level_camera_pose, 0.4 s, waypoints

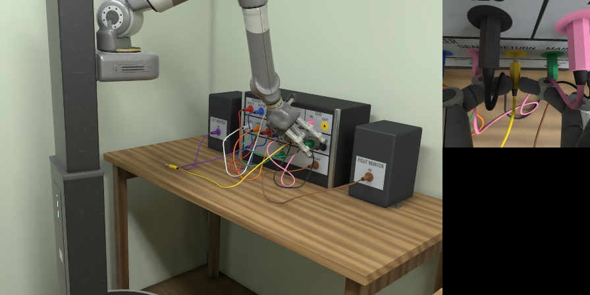R 276 447 1727, 45 81 38, 64 0 -77, 7, tips 0 -18 159, 30 126 156, 0 12 162, -30 99 175. Camera 599, 1 27 96, 100 -3 0
R569612682545581538564500423007t500500500i500500500m500500500r500500500

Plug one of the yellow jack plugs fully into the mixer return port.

R569612682545581538564500424025t500494499i500499501m500511497r500541466
